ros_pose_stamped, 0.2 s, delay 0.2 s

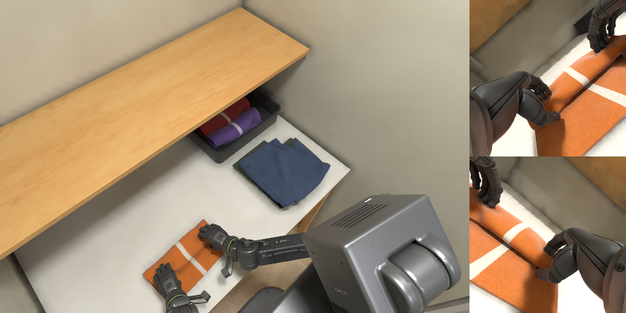R 425 7 36, 37 13 -92, 92 10 38, 37, tips 13 14 104, 18 64 105, 4 63 105, -11 64 103, -24 64 92. L 417 163 37, 36 -14 -92, -92 11 -38, 37, tips 12 -14 104, 18 -64 105, 3 -63 105, -11 -65 103, -24 -64 92. Base. Camera 130 185 1078, 39 -40 -83, -69 -73 3
right_pose: {position: {x: 0.4249, y: 0.0073, z: 0.0360}, orientation: {x: 0.647, y: 0.735, z: 0.176, w: 0.097}}
right_gripper: {position: 0.0372}
right_thumb: {thumb_x: 0.0125, thumb_y: 0.0138, thumb_z: 0.1041}
right_index: {index_x: 0.0177, index_y: 0.0639, index_z: 0.1051}
right_middle: {middle_x: 0.0038, middle_y: 0.0633, middle_z: 0.1048}
right_ring: {ring_x: -0.0110, ring_y: 0.0636, ring_z: 0.1026}
right_little: {little_x: -0.0242, little_y: 0.0639, little_z: 0.0922}
left_pose: {position: {x: 0.4171, y: 0.1630, z: 0.0372}, orientation: {x: -0.642, y: 0.740, z: -0.175, w: 0.094}}
left_gripper: {position: 0.0365}
left_thumb: {thumb_x: 0.0125, thumb_y: -0.0144, thumb_z: 0.1044}
left_index: {index_x: 0.0177, index_y: -0.0645, index_z: 0.1048}
left_middle: {middle_x: 0.0032, middle_y: -0.0627, middle_z: 0.1050}
left_ring: {ring_x: -0.0108, ring_y: -0.0648, ring_z: 0.1027}
left_little: {little_x: -0.0239, little_y: -0.0644, little_z: 0.0920}
base: {forward: 0.0000, left: 0.0000, turn_left: 0.000}

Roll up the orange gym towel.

right_pose: {position: {x: 0.4222, y: 0.0082, z: 0.0368}, orientation: {x: 0.653, y: 0.756, z: 0.044, w: -0.015}}
right_gripper: {position: 0.0392}
right_thumb: {thumb_x: 0.0129, thumb_y: 0.0129, thumb_z: 0.1042}
right_index: {index_x: 0.0177, index_y: 0.0649, index_z: 0.1051}
right_middle: {middle_x: 0.0034, middle_y: 0.0661, middle_z: 0.1052}
right_ring: {ring_x: -0.0108, ring_y: 0.0655, ring_z: 0.1024}
right_little: {little_x: -0.0235, little_y: 0.0669, little_z: 0.0915}
left_pose: {position: {x: 0.4148, y: 0.1631, z: 0.0380}, orientation: {x: -0.647, y: 0.761, z: -0.047, w: -0.018}}
left_gripper: {position: 0.0398}
left_thumb: {thumb_x: 0.0124, thumb_y: -0.0132, thumb_z: 0.1043}
left_index: {index_x: 0.0175, index_y: -0.0653, index_z: 0.1047}
left_middle: {middle_x: 0.0031, middle_y: -0.0657, middle_z: 0.1046}
left_ring: {ring_x: -0.0106, ring_y: -0.0651, ring_z: 0.1019}
left_little: {little_x: -0.0233, little_y: -0.0673, little_z: 0.0915}
base: {forward: 0.0001, left: 0.0000, turn_left: 0.000}
